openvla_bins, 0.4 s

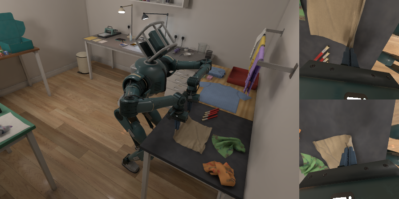R 170 171 1068, 4 84 55, -86 -25 45, 2. L 282 66 1233, 0 87 50, -86 -25 44, 2. Base. Camera 1592, 6 -82 -57

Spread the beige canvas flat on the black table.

99 140 156 133 123 136 0 99 140 156 135 124 135 0 128 128 128
